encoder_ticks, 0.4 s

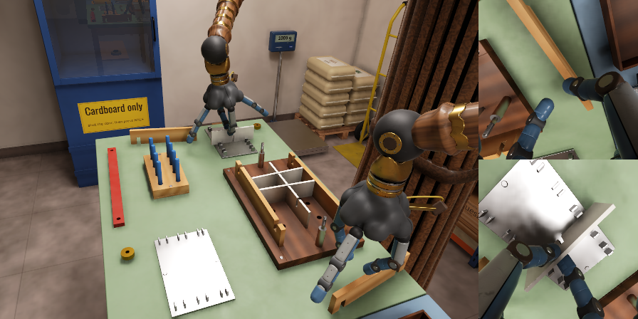R joints 64 73 -125 113 68 -73 -36, 457 -298 907, -19 -1 -98, -7 100 0, 0, tips 0 -9 178, 143 0 160, 0 10 178, -142 0 161. L joints 73 86 -135 127 55 -59 -2, 411 358 941, 0 0 -100, -38 92 0, 24, tips 0 22 178, 146 0 157, 0 -22 178, -144 0 159. Torso joints 543. Base. Camera 829 722 1475, -32 -78 -53, -94 35 5
2776,2875,629,3332,2821,1214,1635,0,0,-9,178,143,0,160,0,10,178,-142,0,161,2883,3021,513,3498,2675,1378,2028,24,0,22,178,146,0,157,0,-22,178,-144,0,159,543,0,0,2048

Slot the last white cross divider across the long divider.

2778,2882,635,3341,2826,1208,1638,0,0,19,156,130,0,169,0,-32,142,-129,0,169,2883,3021,513,3498,2675,1378,2028,24,0,22,178,146,0,158,0,-22,178,-146,0,158,543,0,0,2048
